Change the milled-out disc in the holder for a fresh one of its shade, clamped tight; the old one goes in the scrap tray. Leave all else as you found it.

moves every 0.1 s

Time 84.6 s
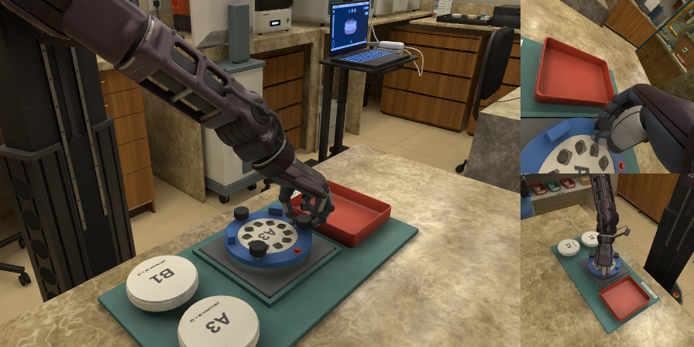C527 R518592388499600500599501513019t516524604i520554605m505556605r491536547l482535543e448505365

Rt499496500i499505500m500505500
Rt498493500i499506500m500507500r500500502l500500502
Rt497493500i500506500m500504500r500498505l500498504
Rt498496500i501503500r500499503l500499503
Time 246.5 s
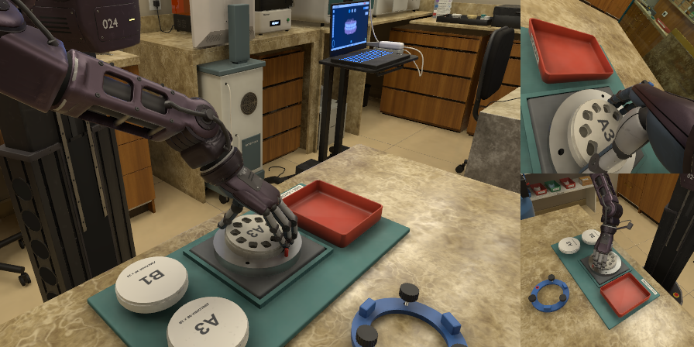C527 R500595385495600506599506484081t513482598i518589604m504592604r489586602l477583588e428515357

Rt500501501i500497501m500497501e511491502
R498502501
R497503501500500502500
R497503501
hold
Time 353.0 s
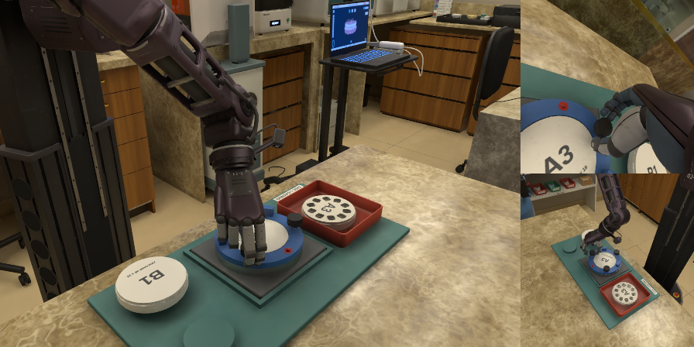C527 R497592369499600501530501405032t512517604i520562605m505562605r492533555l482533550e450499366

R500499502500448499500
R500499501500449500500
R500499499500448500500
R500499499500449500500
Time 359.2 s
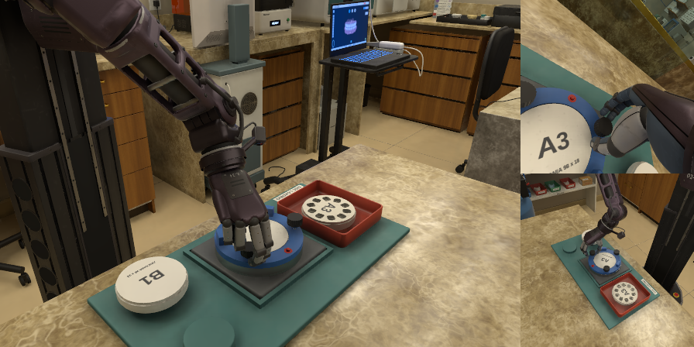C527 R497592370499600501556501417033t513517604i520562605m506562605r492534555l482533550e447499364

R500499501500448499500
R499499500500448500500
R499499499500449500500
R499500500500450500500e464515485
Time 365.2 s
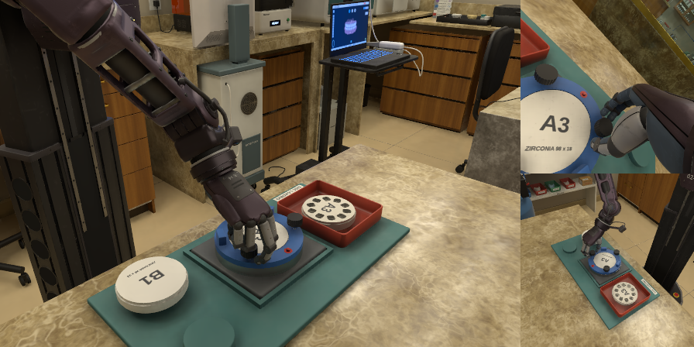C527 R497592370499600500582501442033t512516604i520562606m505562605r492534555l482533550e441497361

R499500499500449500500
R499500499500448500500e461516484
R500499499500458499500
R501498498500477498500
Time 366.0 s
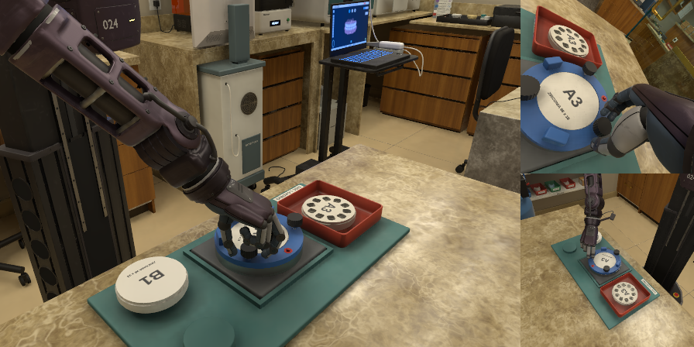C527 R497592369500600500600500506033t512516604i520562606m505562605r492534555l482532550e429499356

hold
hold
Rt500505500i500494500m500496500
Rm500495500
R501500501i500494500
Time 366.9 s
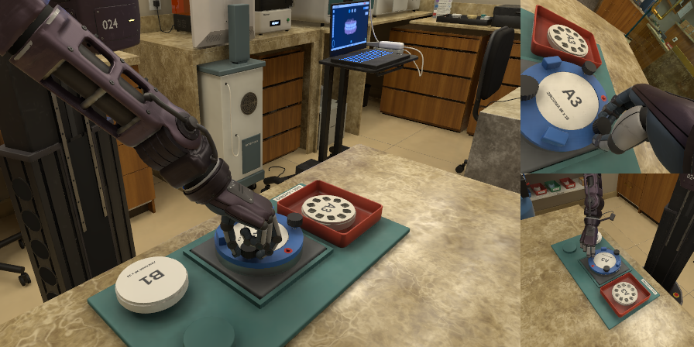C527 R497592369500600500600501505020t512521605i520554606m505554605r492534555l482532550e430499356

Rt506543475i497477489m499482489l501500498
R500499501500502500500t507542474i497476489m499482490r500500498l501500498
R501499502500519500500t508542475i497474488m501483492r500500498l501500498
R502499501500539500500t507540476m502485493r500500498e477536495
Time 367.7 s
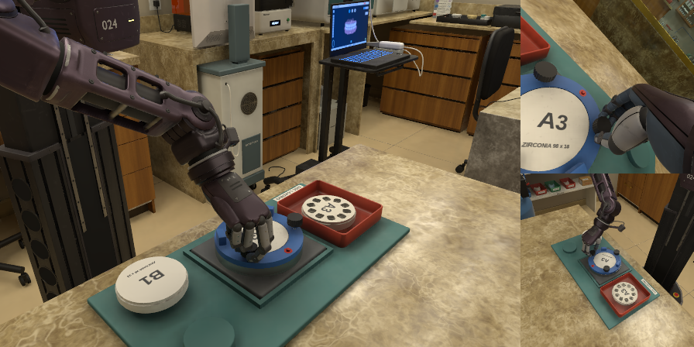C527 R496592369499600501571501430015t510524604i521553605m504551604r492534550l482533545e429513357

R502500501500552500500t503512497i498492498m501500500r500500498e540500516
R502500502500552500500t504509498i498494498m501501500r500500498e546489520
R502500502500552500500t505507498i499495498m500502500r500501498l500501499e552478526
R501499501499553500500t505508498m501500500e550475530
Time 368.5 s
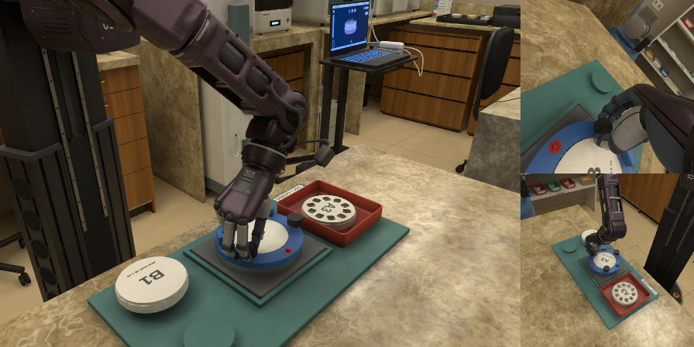C527 R496592369500600501434500425017t511524604i519552605m505553604r491535548l482535544e462504377

R501499501500533499500t507533485m499486494l500500499
R501498501500514499500t507532486i499482493m500488495l500500499
Rt506527488i498484494m501489495
R501499500t506523491i497486495m501491496
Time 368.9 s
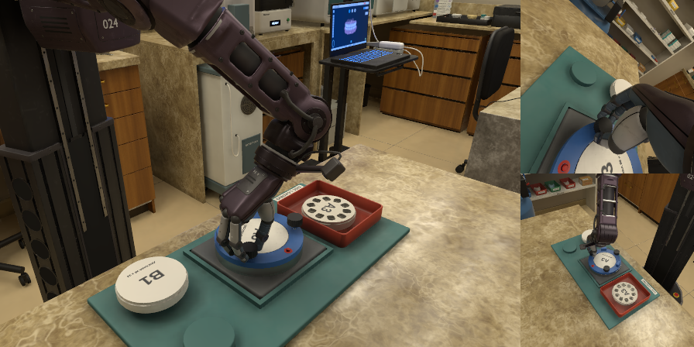C527 R496592369500600501415501447016t512524604i521552605m505553605r491536547l481535543e466505380

Rt505518494i497489496m500494497
Rt505515496i497490497m499495498
Rt503508498i499494498m500497499
Rt500501500i500499500m501499500
Rt500499500i501502500m501502500
Rt500497500i500504500m500504500
Rt501493500i500508500m500508500r500500501l500500501
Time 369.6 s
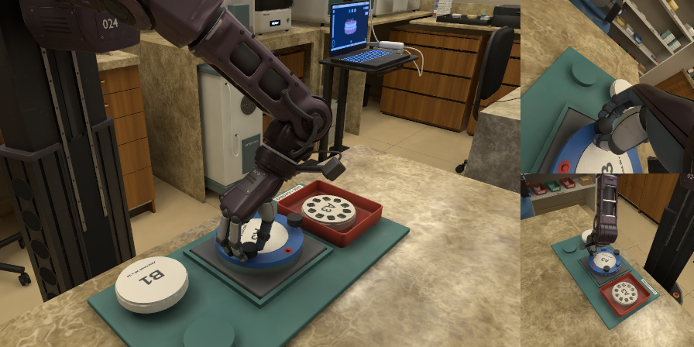C527 R497592369500600501415501447022t511521604i521555606m506556605r491536547l481535543e466505381

Ri499507500m500508500l500499503
Rt501497500m500504500r500498505l500499502
Rr500499503l501499504
R499499501499491500500m500499500e500494500
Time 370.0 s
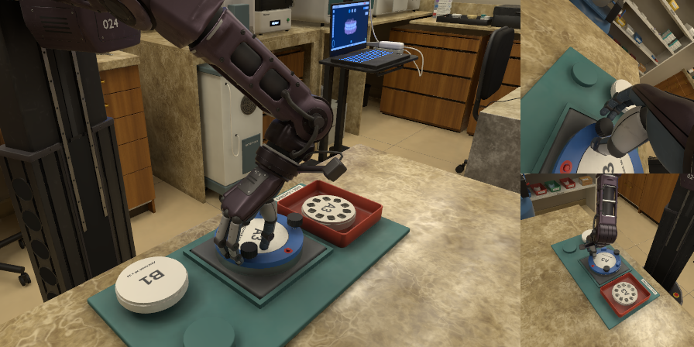C527 R497592369500600501415501447034t512516604i520562606m506563605r492534551l481534546e466505381

R499499501499471500500r500499503l500500503
R499499501500455500500
R499499501500449500500r500499503
R499500502500448500500l501500501e484489483
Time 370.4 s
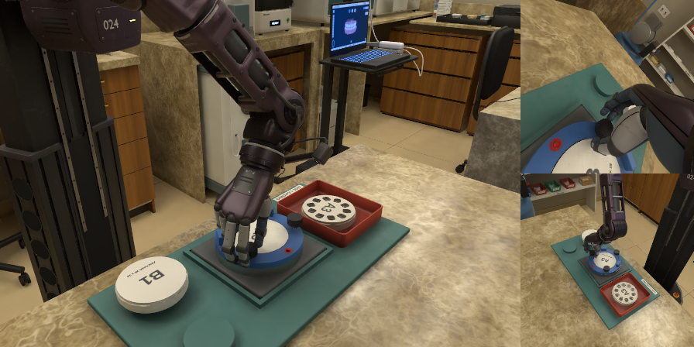C527 R497592369500600501456501410033t512517604i520562606m506562605r492533554l481534548e464498378

R499500502500448501500r500501502l501499502e473501473
R500500501500448500500l501500501e461510465
R500499501500449499500l500499501
R500499501500449499500
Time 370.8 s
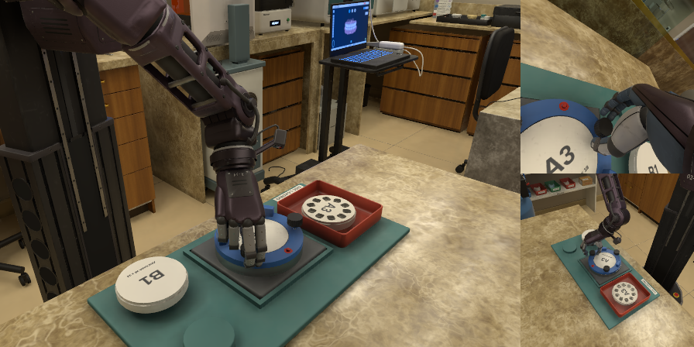C527 R497592369499600501530501404033t512517604i520562606m506562605r492534556l482533550e451499366

R500499502500449499500
R500499501500448500500
R499499499500448500500
R499500499500448500500
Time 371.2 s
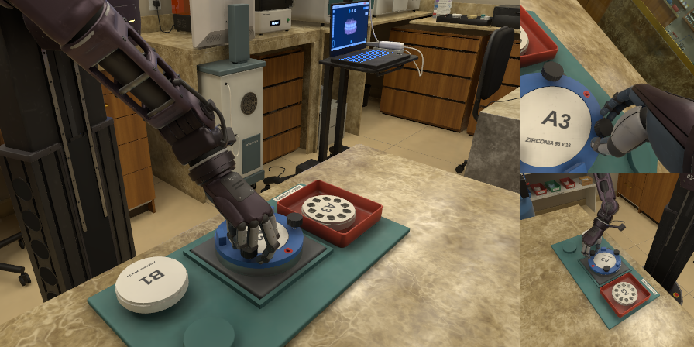C527 R497592370498600500587501450033t512517604i520562606m506562605r492534556l482532550e438497359

R499500500500449500500e462516484
R500499499500458499500
R501498498500477498500
hold
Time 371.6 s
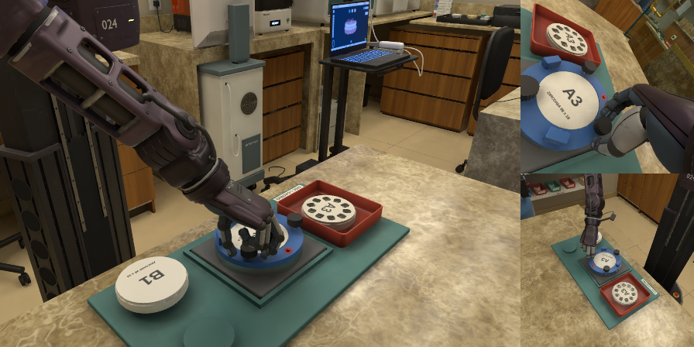C527 R496592369499600499600501505033t512517604i520562606m506562605r492534556l482532550e430499356

hold
R500499500
hold
hold
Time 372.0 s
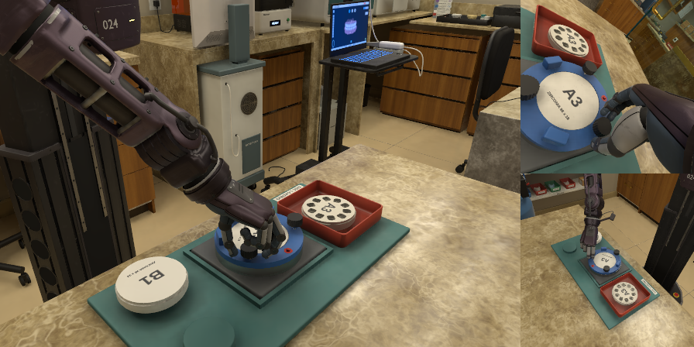C527 R497592369499600500600501506033t512517604i520562606m506562605r492534556l482532550e430499356

hold
Rt500505500i500494500m500496500
Rm500495500
Ri500494500
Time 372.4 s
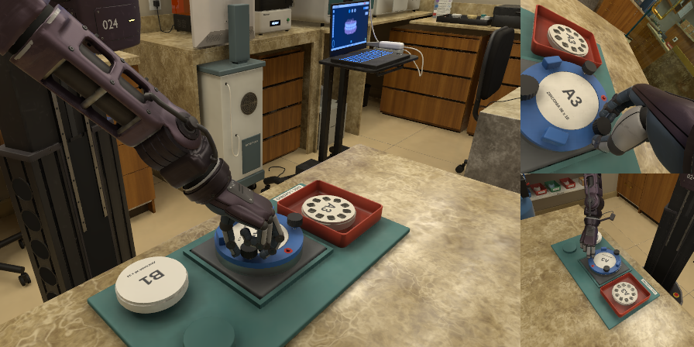C527 R497592369499600500600501505025t512521604i520557606m506558605r492534556l482532550e430499356

Rt500504500i500495499m500495500
Rt500504500i500496500m500495500
Rt501507499i499495499m500497499
Rt503525490i498487495m499490495r500500498l501500498
Rt505539479i497479491m499484491
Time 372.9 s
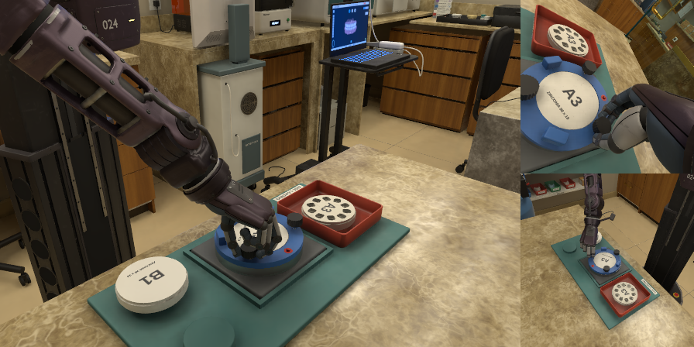C527 R497592369499600500600501505018t512523604i520554605m505553604r492534555l482532550e430499356

R500500501500502500500t505537480r500500497
R502500502500519500500t504532485i496481493m499487494l501500498
R501499502500539500500t506532484m498486494r500500498e477536495
R500499501500549500500t508531486i494486495m499488495r500500498l501500498
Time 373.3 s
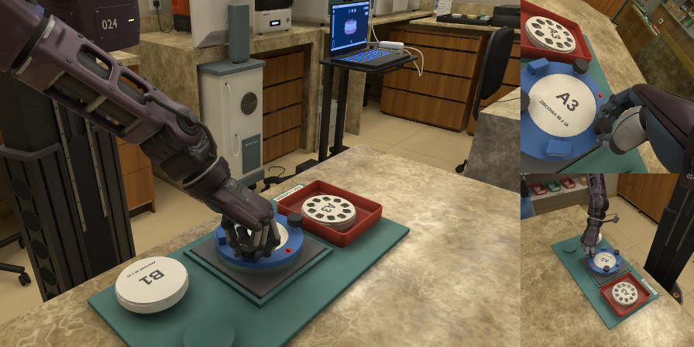C527 R497592369499600500598501479014t507525604i523550605m504552604r492534553l483533547e426506355

R500499499500552500500t511527489i495489495m500490496r500500498l500500498
R501499500499553499500t510518494i495490496m501494498r500500498l500500498e523515509
R501499501499553499500t509513496i496492497m500497499r500500498l500500498e532508512
R502499501500552500500t507510498i497493498m501499500r500500498e540501516
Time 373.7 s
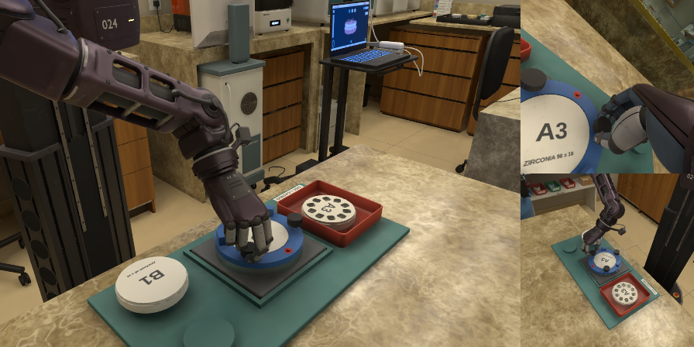C527 R496592369500600500557501418017t512523604i521553605m504552604r492534550l483533545e433514358

R502500501500552500500t505509498r500500498l500501499e546489520
R501500501500552501500t504514496i498492497m501498499r500501498l500501499e550479525
R501499501499552501500t504520493i498489496m500495498e550477530
R501499501499552501500t505525490i497487495m500492497l500501499e543482531
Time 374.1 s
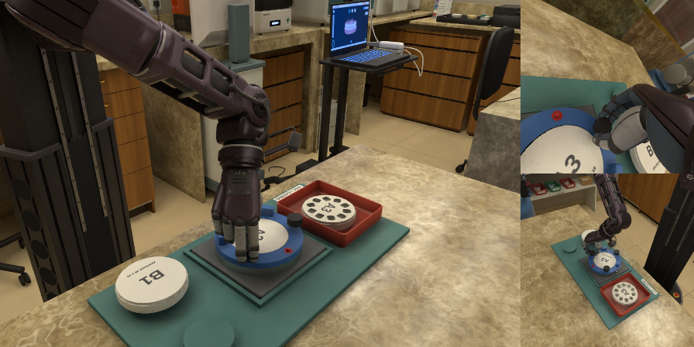C527 R496592369500600501485501401018t512523604i520553605m505553604r492534548l482534544e452507368

R501499500499552500500t506532485i497482493m499488495r499501499e535488530
R501499500500553500500t507534484i497481492m499487494
R501499500500551500500l500501500e523500525
R501499500500533499500t506531486i496482493m500488495r500501499e514499516
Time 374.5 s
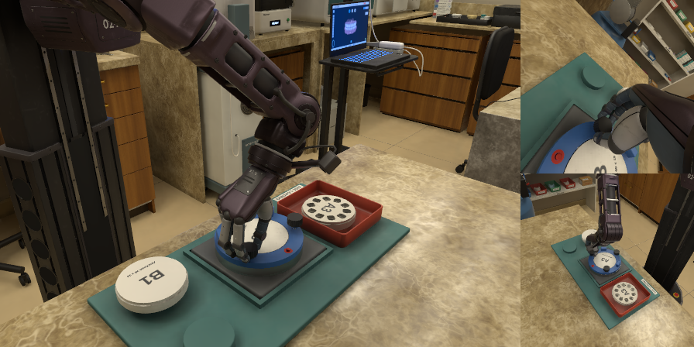C527 R496592370500600501422500437016t512524604i521553605m504552604r491535547l482535543e464505379

R501498500499514499500t506528488i496484494m500490496
Rt506524491i497486495m501492497
R501499500t505521492i499487495m501493497
Rt504519494i499488496m501494498
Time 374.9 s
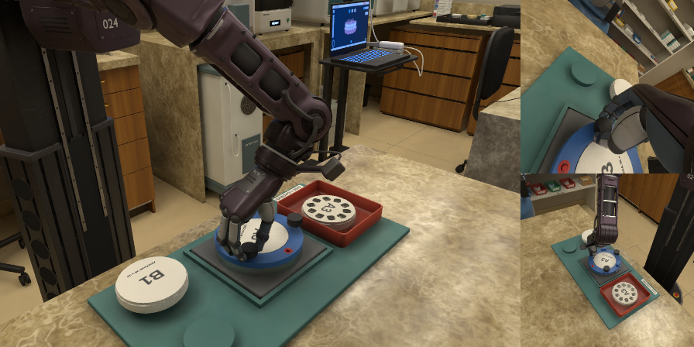C527 R496592370500600500415500447017t513524604i519554605m505553604r491536547l482535543e466505381

Rt503518494m500495498
Rt502510497i499493498m500497499
Rt500501500i500499500m500499500
Rt500498500i500502500m500502500
Rt500496500i499504500m500504500
Rt500493500i499507500m500507500r500500501l500500501
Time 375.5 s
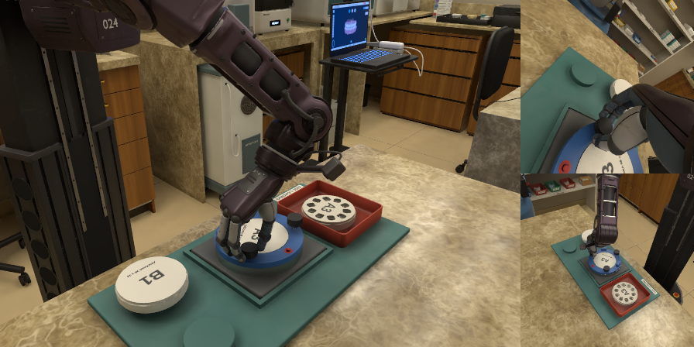C527 R497592369500600500415500447024t513521604i519557606m505557605r491536547l482535543e466505381

Rt500494500i500506500m500508500r500499503l500498502
Rt500497500m500505500l501497503
Rm500501500r500498505l500499503
R499499501500490500500r500500504l500500502
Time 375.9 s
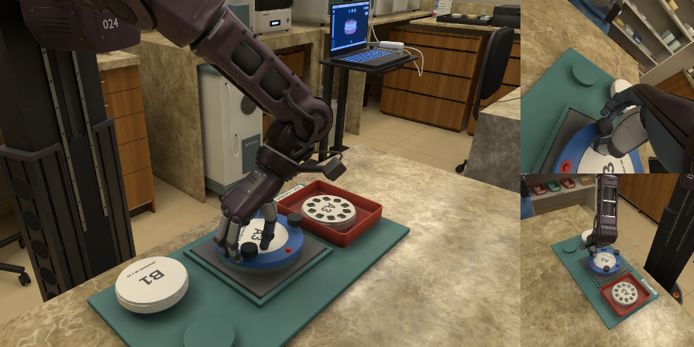C527 R497592369500600500416500446033t512516604i520562606m505562605r492534551l482533546e466505381

R499499501500471500500r500500503l500500502e499486497
R499499501500455500500r500500503
R499499501500449500500r500500502
R499499501500448500500l501500501e482489481
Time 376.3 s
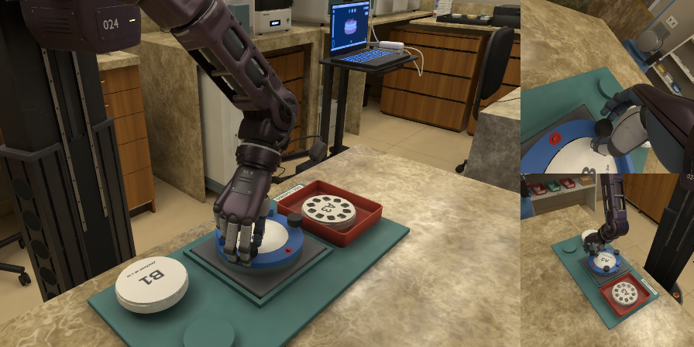C527 R497592369500600501465500406033t512516604i520562606m505561605r492534555l482533548e464498379

R499500502500449500500r500500501l501500501e471501471
R500500502500449500500l500500501e460511464
R500500501500448500500l500500501
R500499501500449499500l500500501
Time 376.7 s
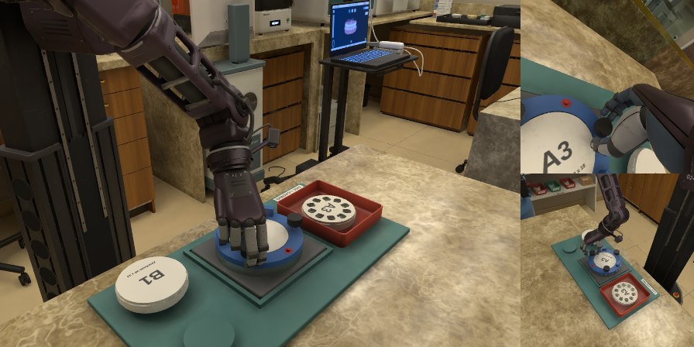C527 R497592369499600501538501408033t512516604i520562606m505561605r492534555l482533549e451499366

R500499502500449499500
R500499501500449500500
R500499499500448500500
R499499499500448500500
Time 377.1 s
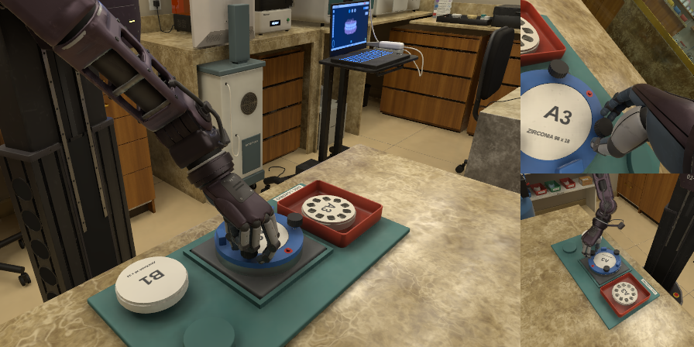C527 R497592370498600500591502458033t512516604i520562606m505561605r492534555l482533550e438497359

R499500500500448500500e461516484
R500500500500458499500
R501498498500477498500
hold
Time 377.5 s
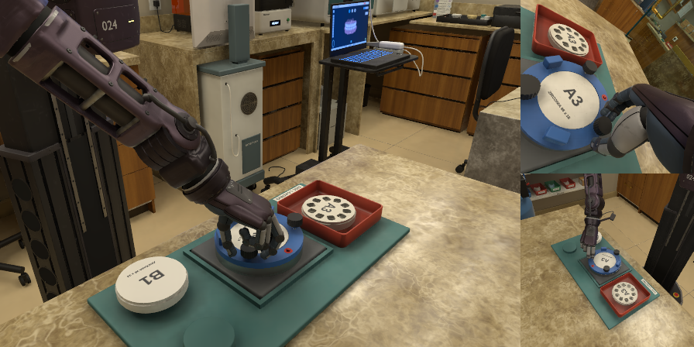C527 R497592369499600499600501506033t512516604i520562606m505561605r492534555l482533550e430499356

hold
R500500500
hold
hold
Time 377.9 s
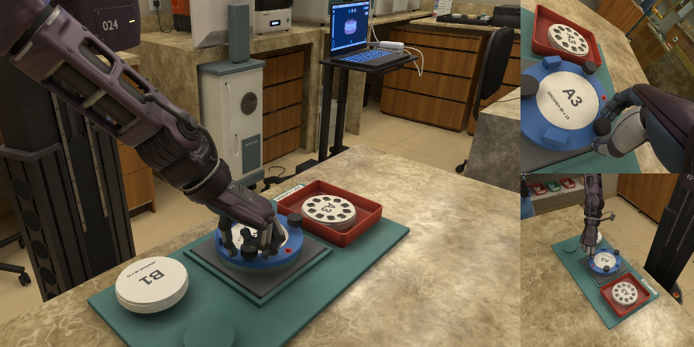C527 R497592369499600500600501505033t512516604i520562606m505561605r492534555l482533550e430499356

hold
Rt500504500i500494499m500496500
Rt500510500
Rt500504500i500495500m500496500
Rt500504500i500496500m500496500
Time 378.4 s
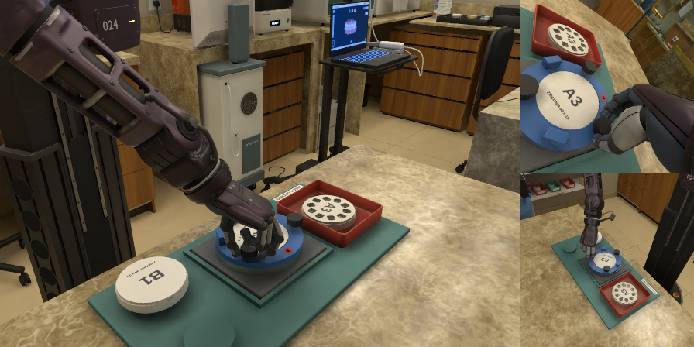C527 R497592369499600500600501505023t512521604i520557605m505558605r492534555l482533550e430499356

Rt500498500i500496500m500496500
Rt501506498i500497499m500498499
Rt503525492i499489497m500491496r500500498l500500499
Rt503530488i498487496m500489495l501500498
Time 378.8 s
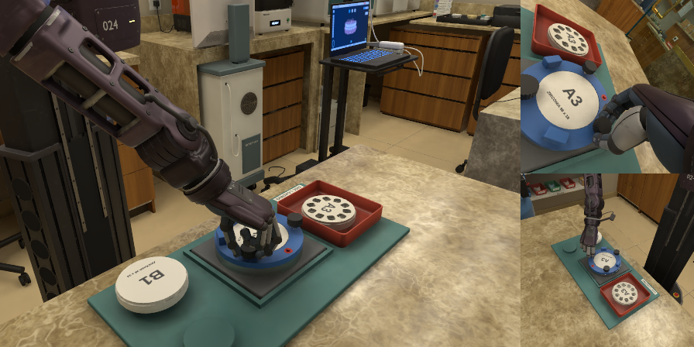C527 R496592369499600500600501505017t513524604i520554605m505553604r492534554l482533549e430499356

R500499502500502499500t503528489i498488496r500500497
R501500503500518499500t503530486i497484494m500489495l501501498
R501499502500538500500t504533484i497483493m499487494r500500498l501500498e480536496
R501499501500550500500t506535482i498483493m499486493r500500498l500500498
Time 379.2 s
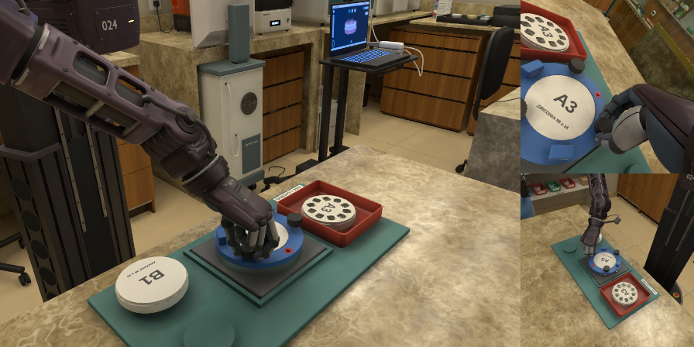C527 R496592369499600500595501470016t510525604i519554605m504553604r492534552l483533546e425506355

R500499500500553500500t508535481i498483493r500500498l500500498
R501499500500553500500r500500498l500500498e523515509
R502499500500552500500t507532484i497484494m500487494r500500498e532508512
R501499500500552500500t506529486i498485494m500488494r500500498l500501498e540501516
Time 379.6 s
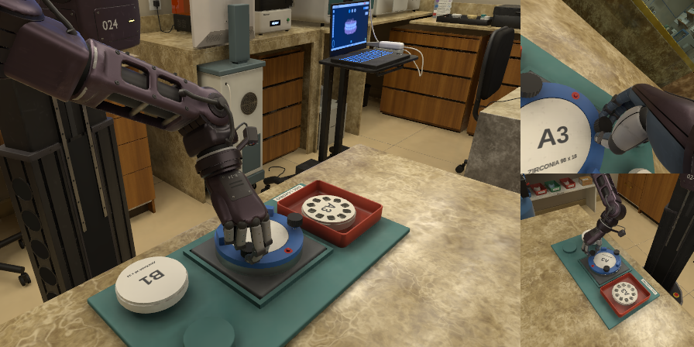C527 R496592370499600501549502413016t511525604i520554605m504553604r492534549l482533544e433514358

R501499501499552500500t506527488i498487495m500490495r500501498l500501499e546490520
R501499501499553500500t506525490i498488496m501491496e554477527
R501499500499553500500t506524491i498489496l500501499e552474531
R501499499499553500500t506523491i498488496r500501499e543482531
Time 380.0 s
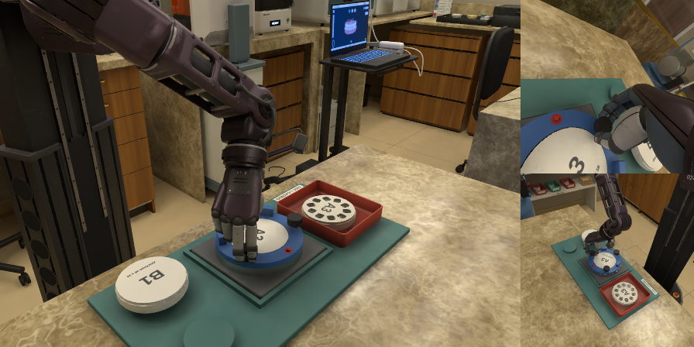C527 R496592370500600501476501403017t511524604i520554605m505553604r492535548l482534543e453507368

R501499499500553500500e534489529
R501499499500552500500t506525490e528496527
R501498500500550500500t506527488i498487495m499490496r499501499
R501498500500533500500t506529487i498486495m499489495
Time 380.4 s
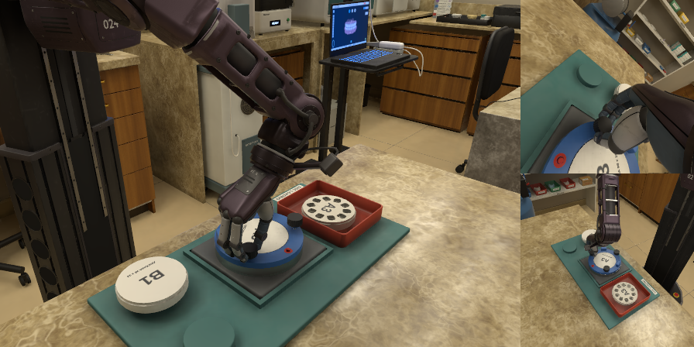C527 R497592370500600501419501442017t512525604i520554605m505553604r492536547l482535543e464505379

R501498500500514500500m499488495e508498509
Ri497485495
hold
hold
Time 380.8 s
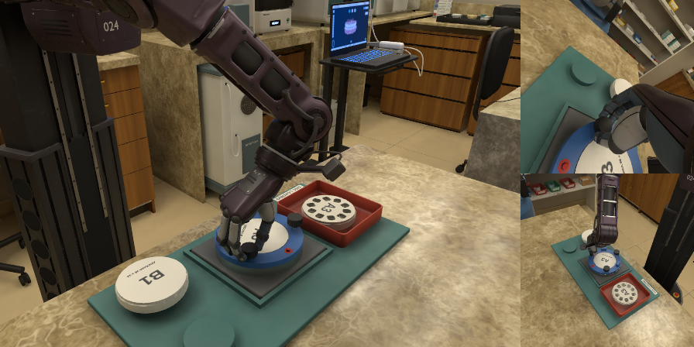C527 R497592370500600501415501447017t512525604i519555605m504553604r491536547l482535542e466504381

Rt503517494i499491497m500493497
Rt500502500i501499500m500499500
Rt500498500i501502500m500502500
Rt500496500i500504500m500504500
R500499500t500494500i500506500m500507500r500500501l500500501
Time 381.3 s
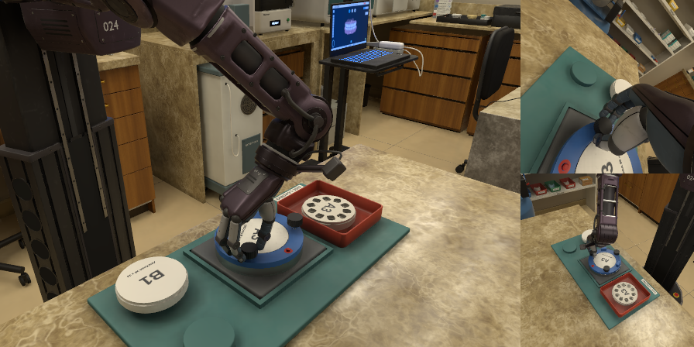C527 R497592369500600501415501447023t512522604i520558605m504557604r491536547l482535542e466504381

Rt501494500m501508500r500499504l500499503
Rm501504501r501497504l500498505
Rt501499500r500499504l500499503
R499500501499491500500
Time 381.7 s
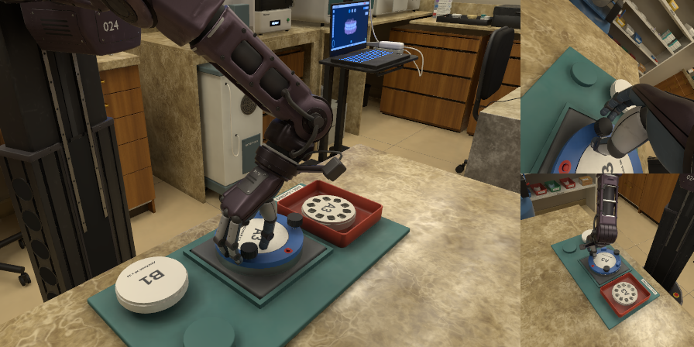C527 R497592369500600501416501446033t512517604i520562605m505562605r492534551l481533547e466504381

R499500501499471500500r500500502l501500501
R500499501500455500500
R499499501500449500500r500500502l500500501
R499499501500448500500r500500502l500500501e483488482
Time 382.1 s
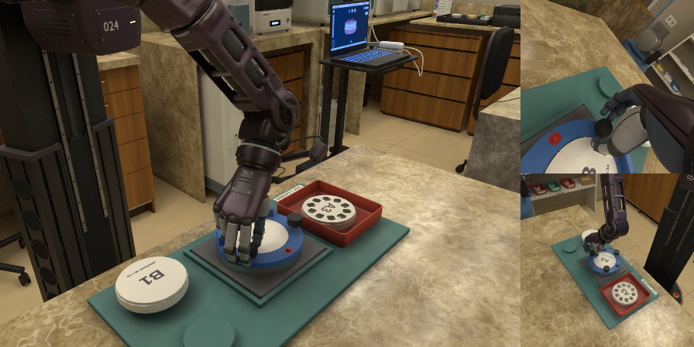C527 R497592369500600500464500407032t513517604i520562605m505562605r492534553l482533548e464498379

R499499502500448500500l500500501e471500471
R500500502500448500500l500500501e459512463
R500500501500448499500r500500501l500500501e452518462
R500499500500448499500
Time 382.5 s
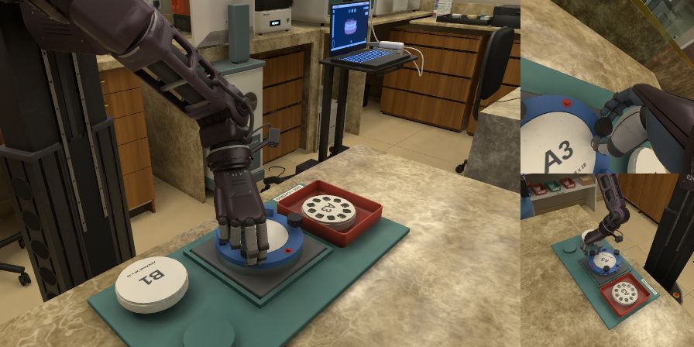C527 R497592369499600501538501407032t513517604i520562605m505562605r492534555l482533549e449501365

R500499501500449499500l501500501
R500499501500449500500
R500499500500448500500
R499499499500448500500
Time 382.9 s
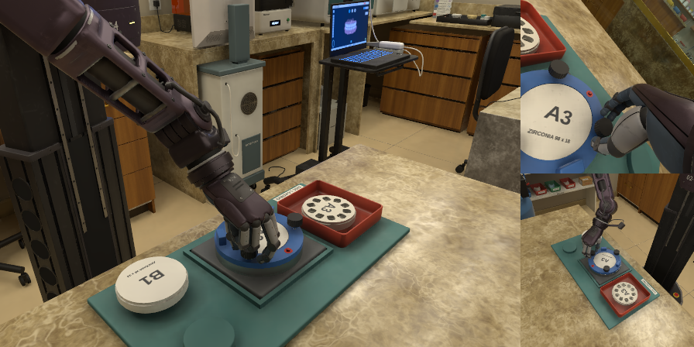C527 R497592370499600500591501459032t513517604i520562605m505562605r492534555l482533550e436499358

R499500500500448500500
R500500500500458499500e481506493
R501499499500478499500
R500499499500494499500
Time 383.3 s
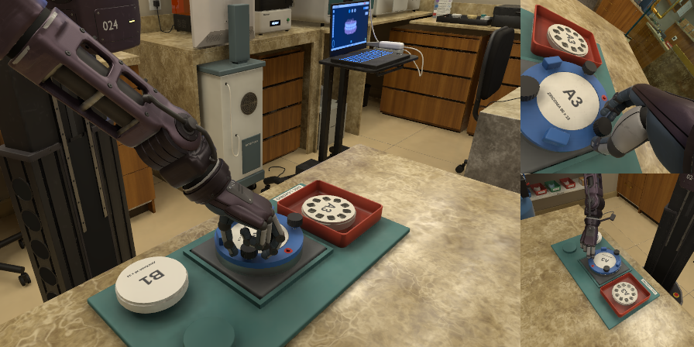C527 R497592369499600500600501505032t513517604i520562605m505562605r492534555l482533550e429500356

hold
R500499501
Rt500504500i500495500m500495500
hold
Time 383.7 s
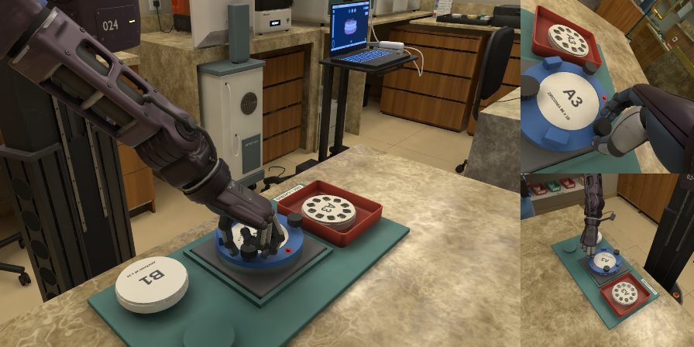C527 R497592369499600500600501505028t513519604i520560605m505559605r492534555l482533550e429500356

R500500500i500495500m500495500
Rt500503501i500495500m500495500
Rt500503500i500495500m500496500
R500499501t500499500i500498500m500499500
Rt501514496i499493498m500494498r500500499
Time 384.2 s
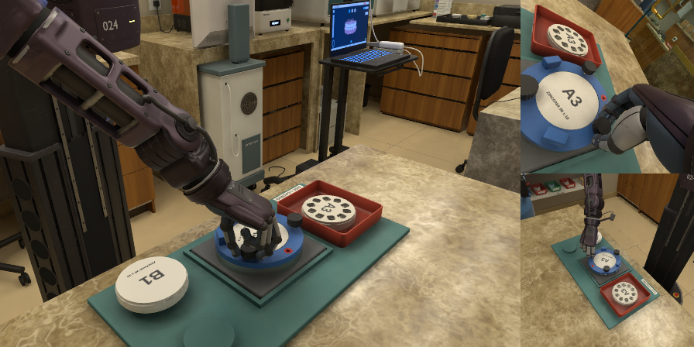C527 R497592369499600500600501505020t513522604i520554606m505553605r492534555l482533550e429500356

Rt503528489i498486495m500488494r500500497l500500498
R500499501500502500500t504534484i497483493m499485492
R501500502500518500500t504531486m499487493
R501499501500536500500t504533485i497482493m499485493r500500498l501500498e482530496
R500499500500548500500t505535483i498481493r500500498
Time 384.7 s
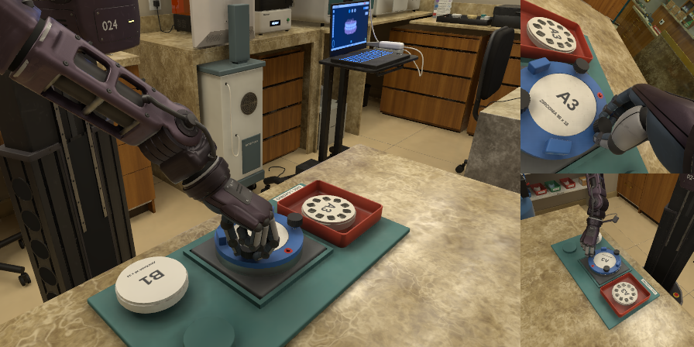C527 R497592369499600500598501480016t512524604i519553605m503551604r492534552l482533547e425506355

R500499500500552500500r500500498l501500498
R501499501499552500500t504531486i497483494m502489495r500500498l500500498e523516509
R502499501499552500500t504524490i496487495m502494497r500500498e534509513
R502499501500552500500t504518494i496490496m502497498r500500498l500500498e540501516
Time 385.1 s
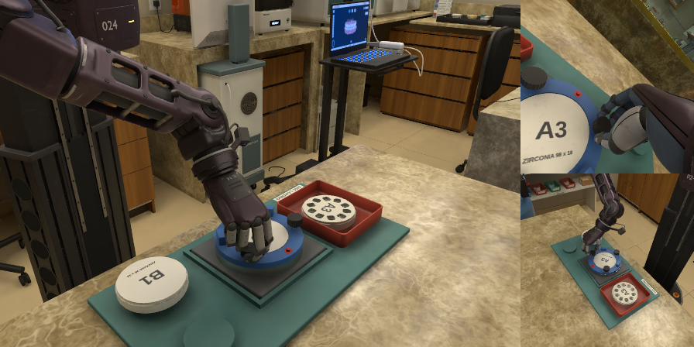C527 R496592369499600501558501419015t510524604i522553605m504550604r492534550l482533545e433513358

R502499501500552500500t505513497i496493498m501498500r500501498e545492520
R502500501499552500500t505509498i497494498m501499500l500501499e551482526
R502499501499553500500t506508498i498495498m501500500e550478530
R502499500499553500500t506508498m501500500r499501499e542482530
